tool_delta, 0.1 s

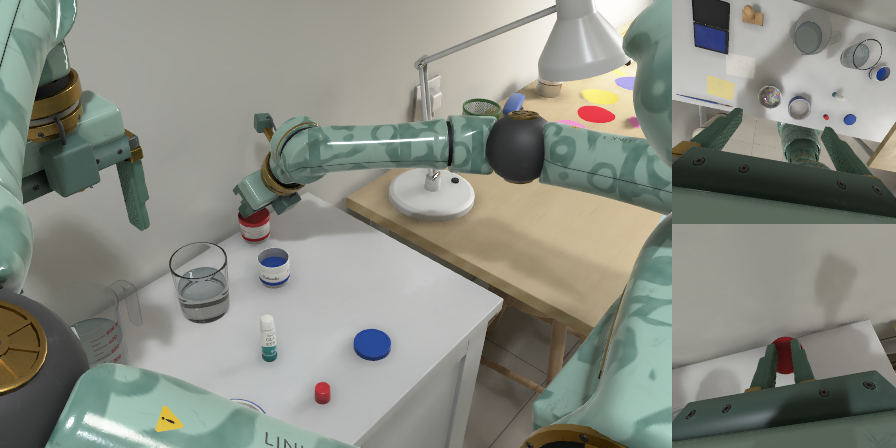R -133 612 856, -44 78 45, 71 -1 70, 20. L -221 350 431, 0 100 0, 68 0 73, 110. Camera 676, 0 60 80, 100 0 0

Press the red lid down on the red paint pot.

R492500509500499500501 L501500501500500500500
